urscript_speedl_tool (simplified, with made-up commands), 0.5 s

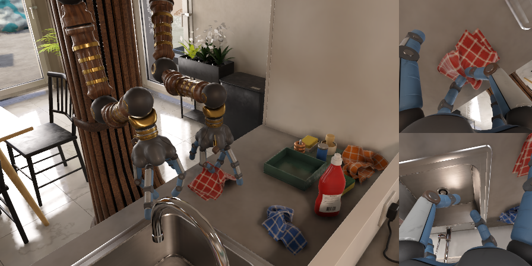R -120 638 803, 20 97 -17, 97 -22 -12, 39, tips 0 -30 179, 146 0 157, 0 29 179, -146 0 158. L 36 703 1017, 0 100 0, -70 0 -71, 0, tips 0 11 175, 116 0 177, 0 -8 173, -115 0 177. Base. Camera 1686, -1 48 88, 100 3 0

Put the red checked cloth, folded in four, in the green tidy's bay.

right: speedl(in_tool([0.000, 0.000, 0.000, 0.00, 0.00, 0.00]), a=5)
right: rq_move(204)
right: set_thumb([0.000, 0.000, 0.000])
right: set_index([0.000, 0.000, 0.000])
right: set_middle([0.000, 0.000, 0.000])
right: set_ring([0.000, 0.000, 0.000])
left: speedl(in_tool([0.000, -0.001, -0.024, 0.00, 0.00, 0.00]), a=5)
left: rq_move(255)
left: set_thumb([0.000, 0.000, 0.000])
left: set_index([0.000, 0.000, 0.000])
left: set_middle([0.000, 0.000, 0.000])
left: set_ring([0.000, 0.000, 0.000])
set_base([0.000, 0.000, 0.000])
